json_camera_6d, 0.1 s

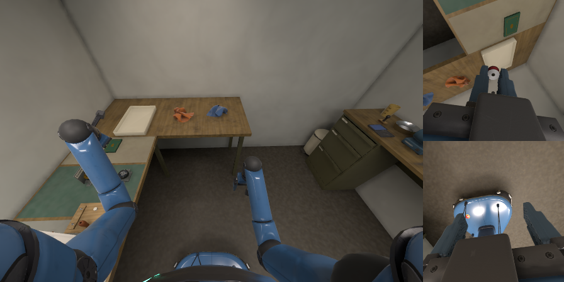R 179 257 778, 0 69 72, 100 1 -1, 94. L -491 -6 644, -33 11 94, -84 -49 -24, 19. Base. Camera 803, 0 -69 -73
{"right": {"position": [0.179, 0.257, 0.778], "rotation": [0.012, -0.724, 0.689, 1.000, 0.009, -0.009], "gripper": 0.094}, "left": {"position": [-0.491, -0.006, 0.644], "rotation": [-0.435, 0.864, -0.253, -0.837, -0.492, -0.240], "gripper": 0.019}, "base": [0.000, 0.000, 0.000]}

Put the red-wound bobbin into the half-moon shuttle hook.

{"right": {"position": [0.178, 0.258, 0.778], "rotation": [0.012, -0.725, 0.689, 1.000, 0.009, -0.009], "gripper": 0.094}, "left": {"position": [-0.492, -0.002, 0.647], "rotation": [-0.432, 0.862, -0.265, -0.841, -0.491, -0.226], "gripper": 0.000}, "base": [0.000, 0.000, 0.000]}
